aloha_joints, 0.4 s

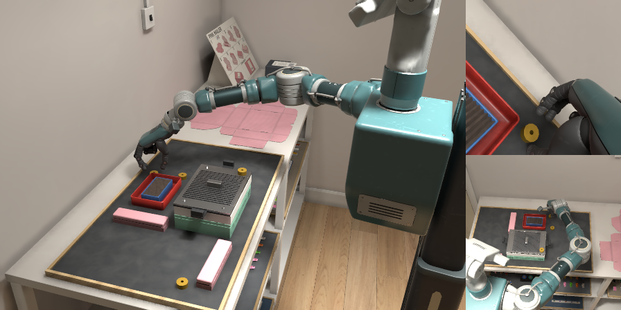R joints 81 34 -94 63 81 -43 10, 726 -148 49, -1 0 -100, 92 38 -1, 40, tips 15 19 124, 24 74 125, 6 74 125, -10 40 66, -21 39 59. Torso joints 653. Base. Camera 20 855 743, 35 -81 -48, -91 -41 2
[1.419, 0.589, -1.635, 1.097, 1.414, -0.749, 0.180, 0.42, 0.015, 0.019, 0.124, 0.024, 0.074, 0.125, 0.006, 0.074, 0.125, -0.010, 0.040, 0.066, -0.021, 0.039, 0.059, 0.653, 0.000, 0.000, 0.000]

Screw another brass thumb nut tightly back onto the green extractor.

[1.389, 0.576, -1.634, 1.075, 1.403, -0.723, 0.174, 0.37, 0.015, 0.023, 0.124, 0.024, 0.072, 0.125, 0.006, 0.072, 0.125, -0.010, 0.041, 0.066, -0.021, 0.039, 0.059, 0.653, 0.000, 0.000, 0.000]
